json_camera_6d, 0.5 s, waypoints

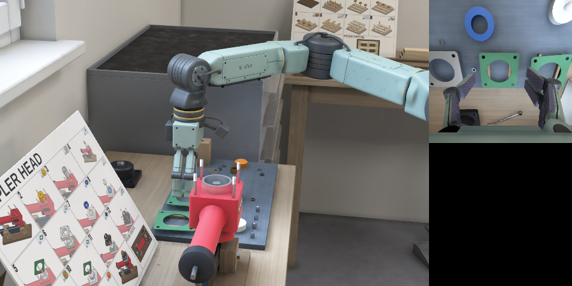R -58 87 1456, -3 94 34, -14 33 -93, 96. Base. Camera 628, 3 -94 -34
{"arm": {"position": [-0.058, 0.087, 1.456], "rotation": [0.989, 0.074, -0.125, -0.143, 0.335, -0.931], "gripper": 0.096}, "base": [0.000, 0.000, 0.000]}

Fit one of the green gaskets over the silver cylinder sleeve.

{"arm": {"position": [-0.056, 0.110, 1.467], "rotation": [0.989, 0.074, -0.125, -0.143, 0.335, -0.931], "gripper": 0.096}, "base": [0.000, 0.000, 0.000]}
